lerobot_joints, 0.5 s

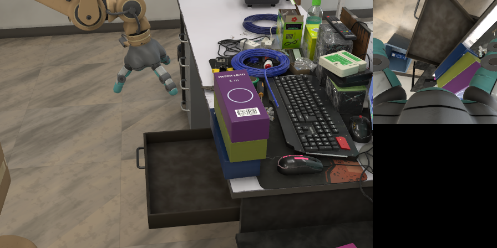R joints -8 31 124 0 79 7, 631 83 309, 19 2 -98, 98 2 19, 133, tips 0 -94 110, 84 48 108, -84 48 108. Torso joints 24. Camera 615 -986 886, 8 83 -56, 99 -11 -2
{"j1.pos": -7.9, "j2.pos": 30.6, "j3.pos": 123.9, "j4.pos": -0.3, "j5.pos": 78.9, "j6.pos": 6.6, "grip.pos": 100, "thumb_x.pos": 0.0, "thumb_y.pos": -93.9, "thumb_z.pos": 110.0, "index_x.pos": 83.8, "index_y.pos": 48.4, "index_z.pos": 108.0, "middle_x.pos": -83.6, "middle_y.pos": 48.3, "middle_z.pos": 107.7, "t1.pos": 24.0}

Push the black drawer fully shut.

{"j1.pos": -11.5, "j2.pos": 36.3, "j3.pos": 141.3, "j4.pos": -0.4, "j5.pos": 84.1, "j6.pos": 10.7, "grip.pos": 100, "thumb_x.pos": 0.0, "thumb_y.pos": -93.2, "thumb_z.pos": 110.6, "index_x.pos": 83.7, "index_y.pos": 48.7, "index_z.pos": 107.9, "middle_x.pos": -83.4, "middle_y.pos": 48.6, "middle_z.pos": 107.8, "t1.pos": 23.9}
